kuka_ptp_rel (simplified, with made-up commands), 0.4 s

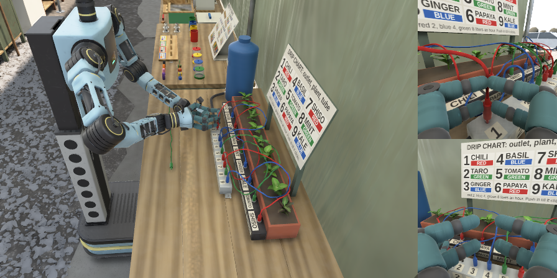R joints 42 69 -90 126 120 56 28, 497 -191 220, 97 24 -1, 24 -97 1, 17, tips 19 -16 109, 19 17 109, -19 17 109, -19 -17 109. L joints 15 5 -44 66 17 18 88, 563 -66 90, 79 -61 2, -61 -79 0, 0, tips 19 7 109, 19 -6 109, -19 -11 108, -19 12 108. Torso joints 790. Base. Camera 371 -1200 926, 10 77 -63, 99 -10 3

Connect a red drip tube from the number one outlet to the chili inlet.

R: PTP_REL {A1 0.02, A2 -0.03, A3 0.01, A4 -0.06, A5 0.03, A6 -0.04, A7 0.01}
R: GRIP(16.4)
L: PTP_REL {A1 0.08, A2 -0.07, A3 -0.13, A4 -0.52, A5 0.01, A6 0.42, A7 0.06}
